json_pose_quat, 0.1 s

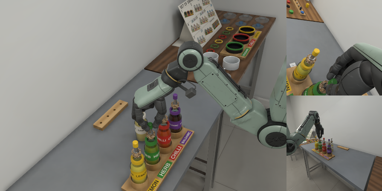R 420 216 210, 1 0 -100, 74 67 0, 9, tips 20 40 149, 31 68 150, 9 70 150, -13 52 67. Base. Camera -27 702 810, 56 -58 -59, -75 -66 -6
{"arm": {"position": [0.420, 0.216, 0.210], "rotation": [0.003, 0.403, 0.915, 0.001], "gripper": 0.009, "thumb": [0.020, 0.040, 0.149], "index": [0.031, 0.068, 0.150], "middle": [0.009, 0.070, 0.150], "ring": [-0.013, 0.052, 0.067]}, "base": [0.000, 0.000, 0.000]}

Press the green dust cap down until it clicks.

{"arm": {"position": [0.420, 0.216, 0.209], "rotation": [0.003, 0.404, 0.915, 0.000], "gripper": 0.012, "thumb": [0.020, 0.040, 0.148], "index": [0.031, 0.069, 0.150], "middle": [0.009, 0.072, 0.150]}}
